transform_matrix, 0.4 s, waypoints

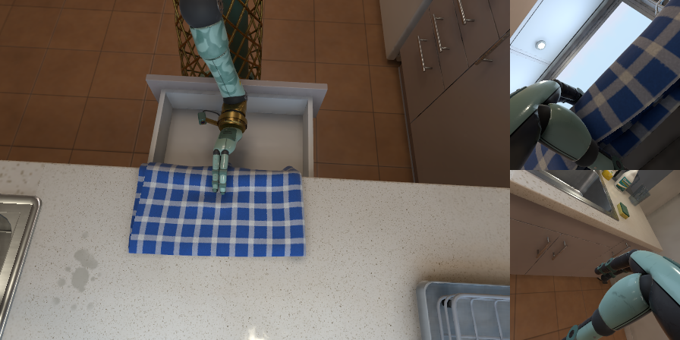R 428 5 1043, 0 0 -100, 100 0 0, 81, tips 13 -10 103, 18 89 104, 3 90 105. L 385 549 869, 61 59 -53, -37 -37 -85, 81, tips 13 10 103, 18 -89 104, 3 -90 105. Camera 461 728 1457, -23 -24 -94, -74 67 1
right matrix: -0.001 1.000 -0.001 0.428 1.000 0.001 -0.001 0.005 -0.001 -0.001 -1.000 1.043; gripper: 0.081; thumb: 0.013 -0.010 0.103; index: 0.018 0.089 0.104; middle: 0.003 0.090 0.105
left matrix: 0.701 -0.374 0.608 0.385 -0.713 -0.374 0.593 0.549 0.005 -0.849 -0.528 0.869; gripper: 0.081; thumb: 0.013 0.010 0.103; index: 0.018 -0.089 0.104; middle: 0.003 -0.090 0.105

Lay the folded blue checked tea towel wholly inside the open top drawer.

right matrix: -0.001 1.000 -0.002 0.427 1.000 0.001 -0.002 0.004 -0.002 -0.002 -1.000 1.043
left matrix: 0.700 -0.377 0.606 0.395 -0.714 -0.375 0.591 0.558 0.005 -0.847 -0.532 0.868; thumb: 0.013 0.010 0.104; middle: 0.004 -0.090 0.106
